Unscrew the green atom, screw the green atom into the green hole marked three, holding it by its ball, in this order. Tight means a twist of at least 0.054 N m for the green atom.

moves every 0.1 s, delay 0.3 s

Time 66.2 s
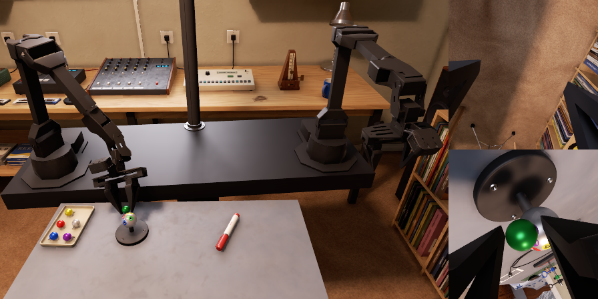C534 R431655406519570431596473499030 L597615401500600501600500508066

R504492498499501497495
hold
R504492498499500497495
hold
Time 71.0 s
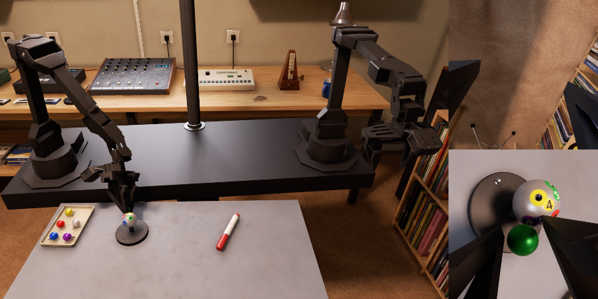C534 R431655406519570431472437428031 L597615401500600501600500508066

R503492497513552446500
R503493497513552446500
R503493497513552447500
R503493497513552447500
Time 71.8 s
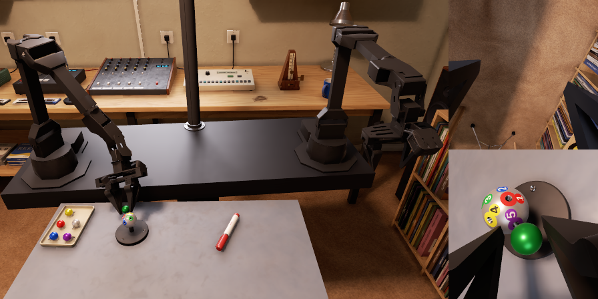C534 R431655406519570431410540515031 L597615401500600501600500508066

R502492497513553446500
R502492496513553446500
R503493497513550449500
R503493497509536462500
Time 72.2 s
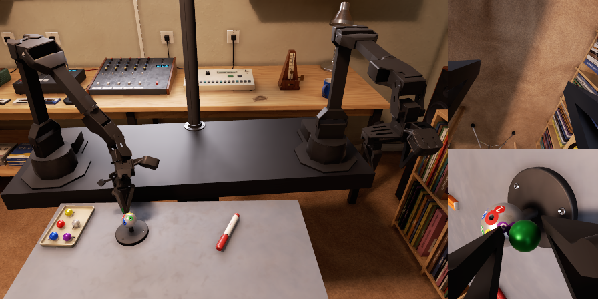C534 R431655406519570431468571563031 L597615401500600501600500508066

hold
hold
hold
R503491499499502497500
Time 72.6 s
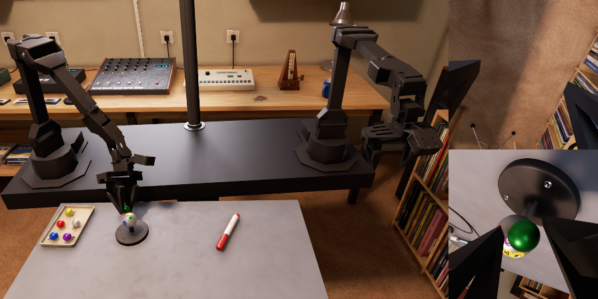C534 R431655406519570431543557570031 L597615401500600501600500508066

R503489501499503496495
R504488501
R505488501499502496495
hold
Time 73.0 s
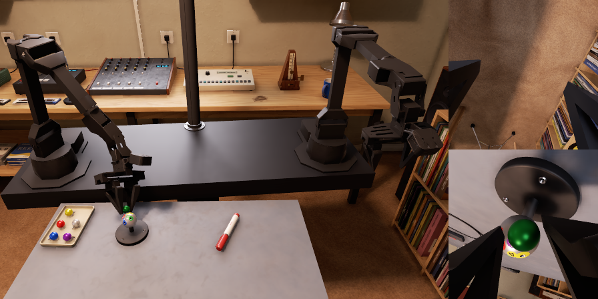C534 R431655406519570431551553568031 L597615401500600501600500508066

R505487499498500496495
hold
R506488498498497499495
R505490498494484513504
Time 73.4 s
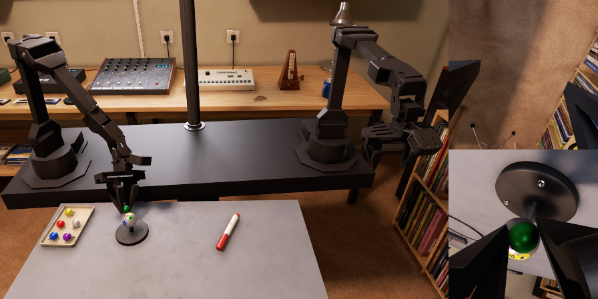C534 R431655407518570431553552567022 L597615401500600501600500508066

R505492498491468529500
R505492498488456541500
R505492498486450547500
R505492498486449548500
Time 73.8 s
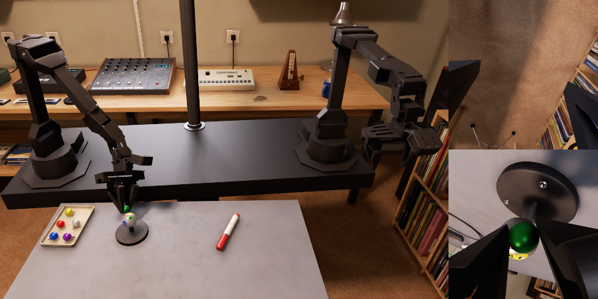C534 R431655407518570431544557569021 L597615401500600501600500508066

R505492499486449548500
R505492499486449548500
R505492499486450547500
R505492499486450547500
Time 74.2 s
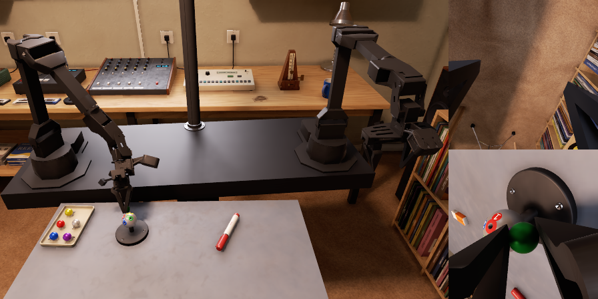C534 R431655406517570431468570564021 L597615401500600501600500508066

R505492499486449548500
R505492499486449548500
R505492499486449548500
R505492499486449548500
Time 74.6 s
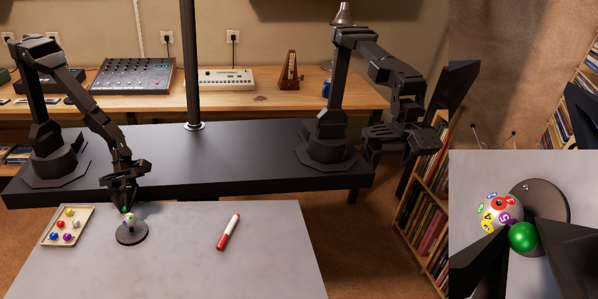C534 R431655406517570431415546526021 L597615401500600501600500508066

R504492499486449548500
R504492499486449548500
R504492499486449548500
R504492499486449548500
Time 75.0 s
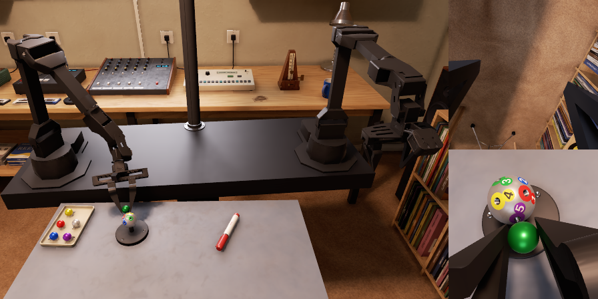C534 R431655407517570431409485461021 L597615401500600501600500508066

R504492499486449548500
R504492498486449548500
R504493498486451546500
R504492498489460537500
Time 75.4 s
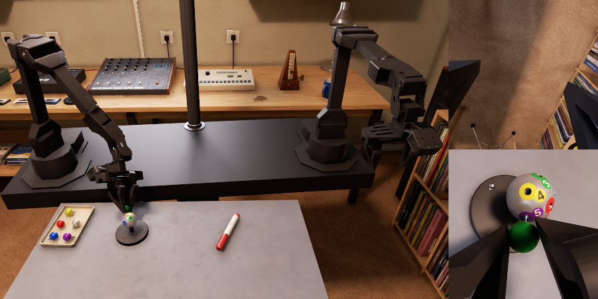C534 R431655407517570431465439429021 L597615401500600501600500508066

R504492498491471526510
R504492498495483514509
hold
hold
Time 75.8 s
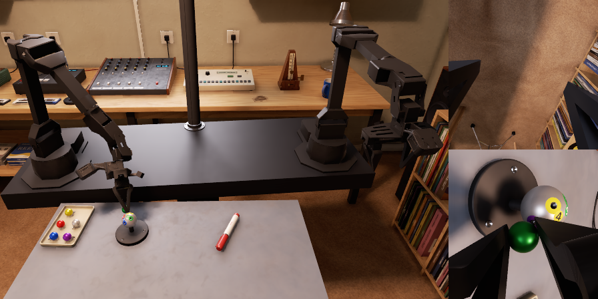C534 R431655407517570431536430438023 L597615401500600501600500508066

R503492498499502495500
R503492498503516481500
R503492498507532465500
R503493499511545454500
